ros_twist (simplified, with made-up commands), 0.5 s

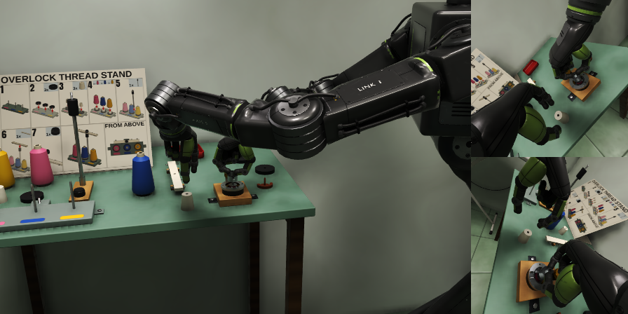R 507 3 862, 8 -1 -100, 99 -15 8, 1, tips 18 34 106, 19 56 108, 7 45 63, -11 43 56, -22 42 51. L 591 93 901, -1 -1 -100, -9 100 -1, 41, tips 15 -19 124, 23 -75 125, 6 -75 126, -10 -40 66, -21 -39 59. Base. Camera 285 1137 1332, 17 -92 -34, -98 -18 -1

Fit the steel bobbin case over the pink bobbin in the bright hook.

right_twist: {linear: {x: -0.001, y: 0.001, z: -0.019}, angular: {x: 0.00, y: 0.00, z: 0.04}}
right_gripper: {position: 0.000}
right_thumb: {thumb_x: 0.000, thumb_y: 0.000, thumb_z: 0.000}
right_index: {index_x: 0.000, index_y: 0.000, index_z: 0.000}
right_middle: {middle_x: 0.000, middle_y: 0.000, middle_z: 0.000}
right_ring: {ring_x: 0.000, ring_y: 0.000, ring_z: 0.000}
right_little: {little_x: 0.000, little_y: 0.000, little_z: 0.000}
left_twist: {linear: {x: 0.000, y: -0.001, z: 0.000}, angular: {x: 0.00, y: 0.00, z: 0.00}}
left_gripper: {position: 0.041}
left_thumb: {thumb_x: 0.000, thumb_y: 0.000, thumb_z: 0.000}
left_index: {index_x: 0.000, index_y: 0.000, index_z: 0.000}
left_middle: {middle_x: 0.000, middle_y: 0.000, middle_z: 0.000}
left_ring: {ring_x: 0.000, ring_y: 0.000, ring_z: 0.000}
left_little: {little_x: 0.000, little_y: 0.000, little_z: 0.000}
cmd_vel: {linear: {x: 0.000, y: 0.000}, angular: {z: 0.000}}
